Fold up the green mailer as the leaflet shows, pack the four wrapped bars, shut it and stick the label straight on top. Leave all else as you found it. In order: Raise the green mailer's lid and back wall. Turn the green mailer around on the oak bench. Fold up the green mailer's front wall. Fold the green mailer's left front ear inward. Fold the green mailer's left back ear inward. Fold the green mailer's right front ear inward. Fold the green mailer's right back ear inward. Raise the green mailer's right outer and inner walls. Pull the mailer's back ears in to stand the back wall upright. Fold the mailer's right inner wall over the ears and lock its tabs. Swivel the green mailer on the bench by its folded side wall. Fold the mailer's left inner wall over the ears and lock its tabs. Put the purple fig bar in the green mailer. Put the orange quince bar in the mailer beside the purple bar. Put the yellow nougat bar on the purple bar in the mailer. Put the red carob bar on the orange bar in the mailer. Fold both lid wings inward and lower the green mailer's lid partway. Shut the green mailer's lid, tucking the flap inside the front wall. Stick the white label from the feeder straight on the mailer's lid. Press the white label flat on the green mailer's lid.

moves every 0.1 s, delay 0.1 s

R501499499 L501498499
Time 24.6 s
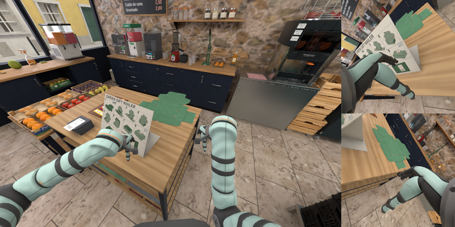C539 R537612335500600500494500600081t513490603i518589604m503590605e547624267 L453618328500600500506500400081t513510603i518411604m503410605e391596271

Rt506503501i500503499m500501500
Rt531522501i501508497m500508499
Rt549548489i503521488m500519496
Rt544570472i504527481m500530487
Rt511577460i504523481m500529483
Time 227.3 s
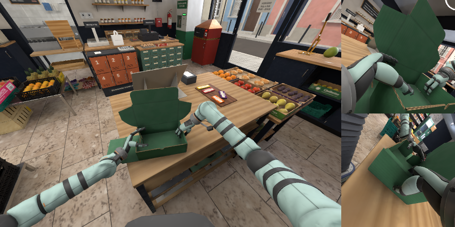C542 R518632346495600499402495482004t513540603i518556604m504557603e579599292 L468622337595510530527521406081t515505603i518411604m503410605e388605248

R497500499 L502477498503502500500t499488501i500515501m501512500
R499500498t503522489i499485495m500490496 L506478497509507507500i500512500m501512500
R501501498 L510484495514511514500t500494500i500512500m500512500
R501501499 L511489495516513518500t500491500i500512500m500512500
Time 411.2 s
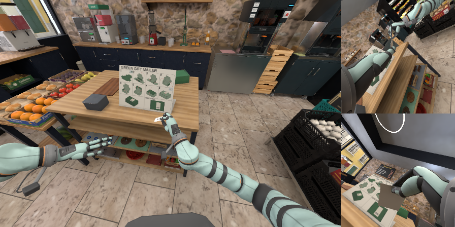C542 R491596343449539576497410544000t513534604i517542605m503546604e578618271 L427607302521596519428528437024t547413563i522382585m504371586e366533229

B494478504
B495484503
B497490502
B499495501
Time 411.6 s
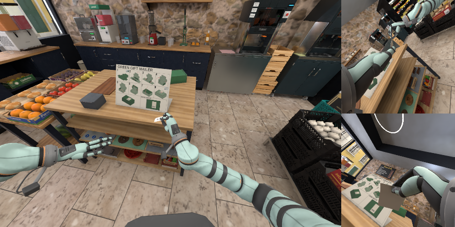C542 R491596343449539576497410544000t513534604i517542605m503546604e579618271 L426607302521596519428528437024t547413563i522382585m504371586e367533228

B500497502
B501493506
B501487510
B501481514
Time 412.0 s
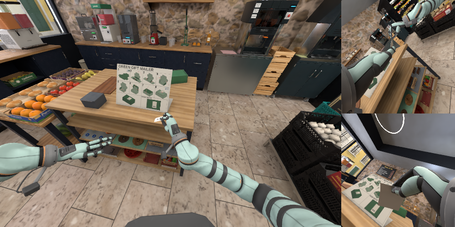C542 R492596343449539577497410544000t513534604i517542605m503546604e582617270 L427608302522596519428529437024t547413563i522382584m504371586e369533229

B501475518
B501470522
B501465526
B502459529
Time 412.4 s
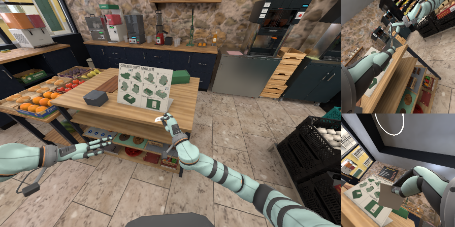C542 R492596343449539577497410544000t513534604i517542605m503546604e580618270 L427607302521596519428528437024t547413563i522382584m504371586e367533229

B503455533
B503451536
B503446539
B504442542
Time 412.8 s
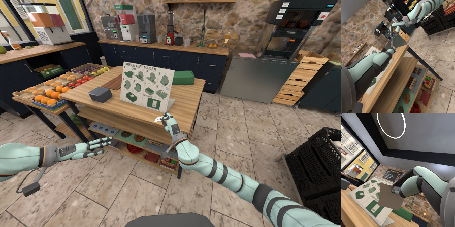C542 R492596343449539577497410544000t513534604i517542605m503546604e580618269 L427608302521596519428528437024t547413563i522381584m504371586e366533230

B504439545
Li500500499 B504436547
B505434548
B505432550
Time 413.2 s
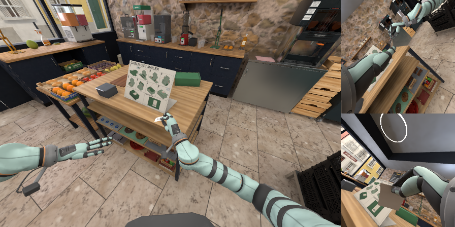C542 R491596343449539577497410544000t513534604i517542605m503546604e579618269 L427607302521596519428528437024t547413563i522382585m504371586e365533231

Li501497496 B505429551
B505428552
B505428553
B506428553
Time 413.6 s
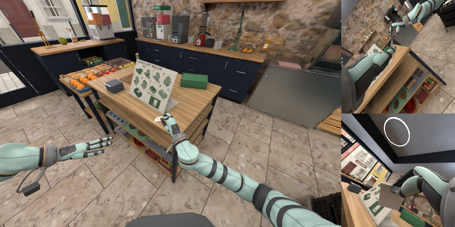C542 R491596343449539577497410544000t513534604i517542605m503546604e578618269 L427607302521596519428528437024t547413563i522382585m504371586e365533231

B506428552
B505429552
B505430551
B505432550
